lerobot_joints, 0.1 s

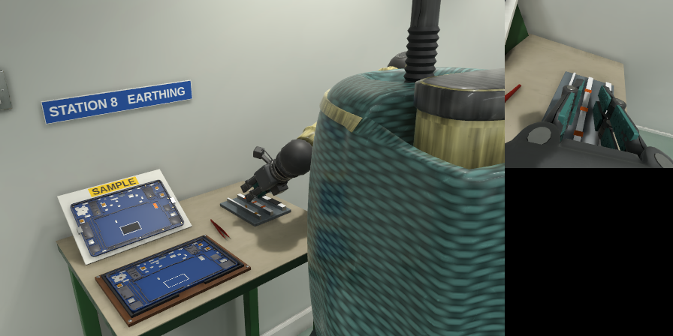R joints 101 22 71 139 34 85 108, 562 103 860, 74 25 -62, 32 -95 0, 28. Torso joints 520. Camera -479 442 1337, 89 -29 -35, -32 -95 -4
{"j1.pos": 101.0, "j2.pos": 21.6, "j3.pos": 71.0, "j4.pos": 138.8, "j5.pos": 34.2, "j6.pos": 84.7, "j7.pos": 108.3, "grip.pos": 25, "t1.pos": 520.2}

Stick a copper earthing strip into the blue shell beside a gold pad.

{"j1.pos": 100.5, "j2.pos": 21.2, "j3.pos": 70.5, "j4.pos": 138.7, "j5.pos": 33.1, "j6.pos": 85.5, "j7.pos": 109.0, "grip.pos": 20, "t1.pos": 520.2}
